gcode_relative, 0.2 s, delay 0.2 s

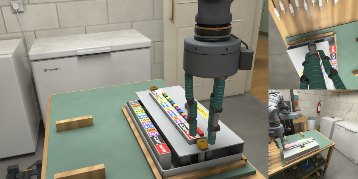R 687 -170 123, 0 0 -100, -87 -50 0, 35. Base. Camera 435 -584 428, 22 89 -40, 96 -26 -5

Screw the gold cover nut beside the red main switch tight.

G91 G1 X-29.8 Y0.0 Z26.3 A0.0 B0.0 C0.0 S59.8
